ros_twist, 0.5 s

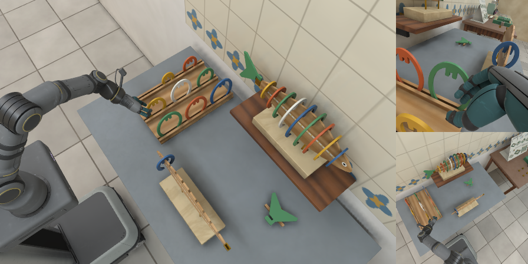R 574 47 160, 55 0 -84, 1 -100 0, 22, tips 12 22 104, 17 56 105, 4 57 105. Base. Camera 396 -542 1145, 25 35 -90, 80 -59 -1

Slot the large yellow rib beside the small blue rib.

twist: {linear: {x: 0.014, y: 0.033, z: -0.014}, angular: {x: -0.01, y: 0.00, z: -0.02}}
gripper: {position: 0.022}
thumb: {thumb_x: 0.000, thumb_y: 0.000, thumb_z: 0.000}
index: {index_x: 0.000, index_y: 0.000, index_z: 0.000}
middle: {middle_x: 0.000, middle_y: 0.000, middle_z: 0.000}
cmd_vel: {linear: {x: 0.000, y: 0.000}, angular: {z: 0.000}}
